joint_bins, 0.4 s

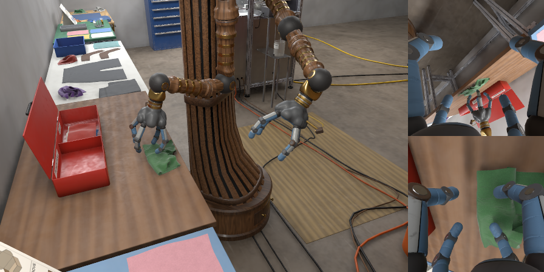R joints 87 -10 21 122 -4 -96 -111, -105 -647 907, -20 -22 -95, 98 2 -21, 92, tips 0 -55 179, 56 0 179, -1 56 179, -55 0 179. L joints -49 60 -34 26 65 -75 -170, 406 -546 991, -44 -40 -81, 69 -72 -2, 160, tips 0 89 179, 90 0 179, 0 -90 179, -90 0 179. Torso joints 531. Base. Camera 655 -1505 1599, -42 75 -51, 88 47 -3

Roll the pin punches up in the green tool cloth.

126 125 126 125 128 134 132 124 128 128 128 128 128 128 129 129 128 128 128 128 128 128 128 128 128 128 128 208 128 128 128 128 128 128 128 128 128 128 128 128 128 128 128 128
